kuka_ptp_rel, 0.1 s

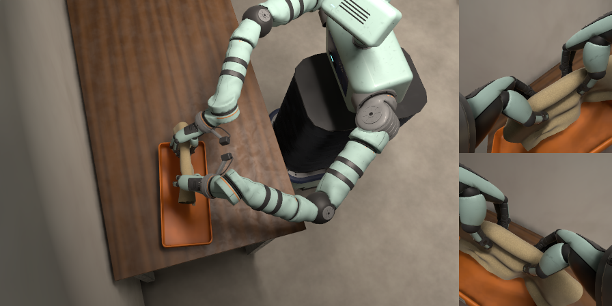R joints 123 9 -90 48 -129 67 -107, 690 179 121, 15 32 -94, 98 -15 11, 15, tips 12 23 105, 18 50 105, 3 51 105. L joints 69 56 -17 82 93 -84 47, 701 259 122, 5 -35 -93, -98 14 -11, 16, tips 13 -21 105, 18 -49 105, 3 -49 106. Torso joints 109. Base. Camera 757 580 1234, -17 -31 -93, -97 24 9

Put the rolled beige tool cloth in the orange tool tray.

R: PTP_REL {A1 0.03, A2 0.19, A3 -0.02, A4 0.34, A5 -0.07, A6 0.03, A7 0.17}
R: GRIP(11.4)
L: PTP_REL {A1 0.02, A2 0.02, A3 -0.03, A4 0.13, A5 -0.02, A6 -0.04, A7 0.14}
L: GRIP(11.6)
SET_base({forward 3.0, left 3.4, turn_left 0.03})
